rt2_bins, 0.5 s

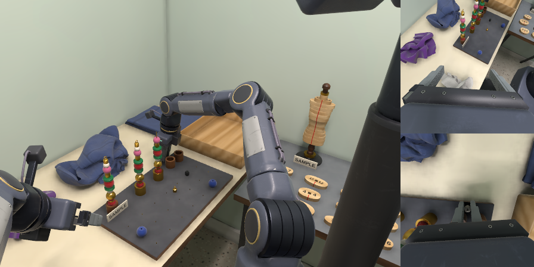R 531 -566 812, 17 0 -99, 0 -100 0, 15. L 441 -32 1028, 18 -63 -76, -96 -27 0, 110. Camera 35 284 1489, 33 -80 -51, -91 -40 3

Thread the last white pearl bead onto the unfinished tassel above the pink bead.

0 127 129 138 127 127 128 233 128 128 128 128 128 128 0
